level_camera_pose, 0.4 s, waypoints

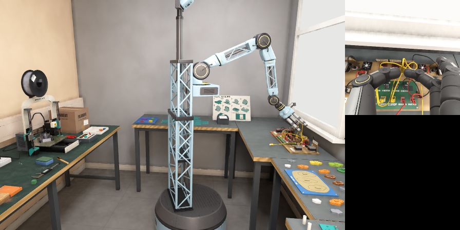R 997 476 1827, 70 70 -13, -15 -4 -99, 6, tips 0 -16 159, 30 94 177, 0 13 161, -30 94 177. Base. Camera 635, 0 21 98, 100 0 0
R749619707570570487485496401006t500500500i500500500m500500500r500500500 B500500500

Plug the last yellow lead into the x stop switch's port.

R755637712569571487486496401000t500519486m500471479
